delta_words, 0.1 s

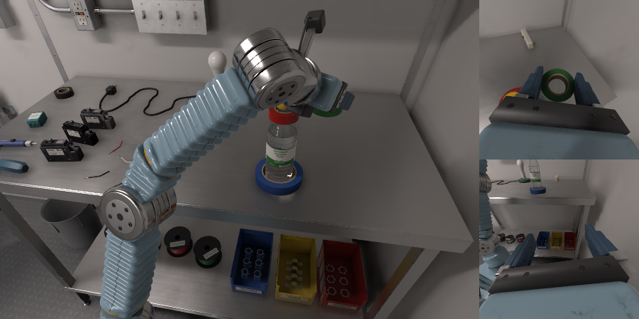R 163 411 -83, 12 21 97, 98 -17 -8, 94. L 162 255 474, 58 50 64, 73 3 -69, 59. Camera 1382, -2 65 76, 100 3 0

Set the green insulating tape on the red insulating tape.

R tipaway 0 L left 35 up 27 away 7 tipnear 1 cw 5 close 10
